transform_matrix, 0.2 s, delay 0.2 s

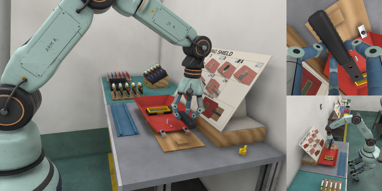R 492 -115 98, -5 2 -100, -24 97 3, 32, tips 0 -23 146, 26 14 147, -18 8 145. Base. Camera 29 -589 390, 48 82 -32, 87 -50 1
matrix: -0.969 -0.243 -0.052 0.492 -0.244 0.970 0.017 -0.115 0.047 0.029 -0.998 0.098; gripper: 0.032; thumb: 0.000 -0.023 0.146; index: 0.026 0.014 0.147; middle: -0.018 0.008 0.145
base: 0.000 0.000 0.000

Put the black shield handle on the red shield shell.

matrix: -0.969 -0.242 -0.050 0.492 -0.243 0.970 0.016 -0.116 0.045 0.027 -0.999 0.069; gripper: 0.017; thumb: 0.000 -0.019 0.145; index: 0.009 0.005 0.141; middle: -0.010 0.010 0.143
